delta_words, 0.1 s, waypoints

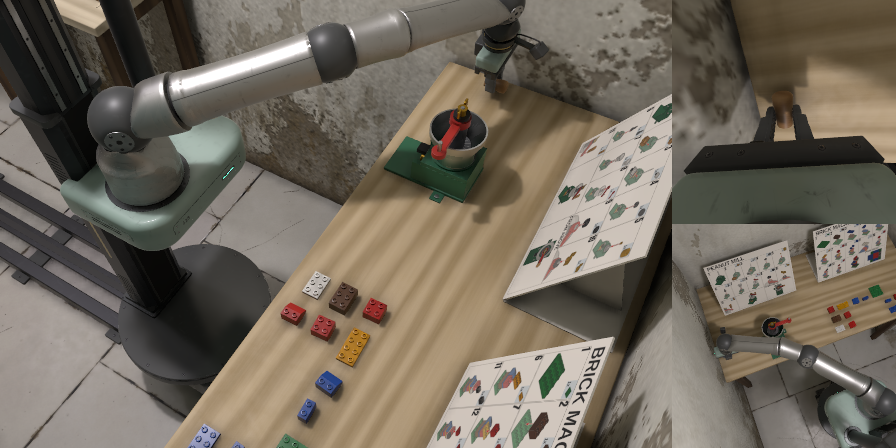R 313 950 1045, 10 99 13, -54 17 -82, 24. Camera 1765, -2 82 58, 100 3 0

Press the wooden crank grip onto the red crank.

R left 59 up 59 near 38 tipnear 13 cw 5 tipright 14 close 23
